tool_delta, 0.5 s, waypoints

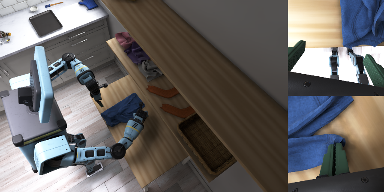R -43 1398 626, -3 92 39, 98 -5 20, 2. L -356 1267 705, 7 100 3, 30 1 -95, 110. Base. Camera 2236, -1 87 50, 100 1 0

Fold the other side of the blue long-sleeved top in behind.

R546491476489501479499 L500500501 B500500500
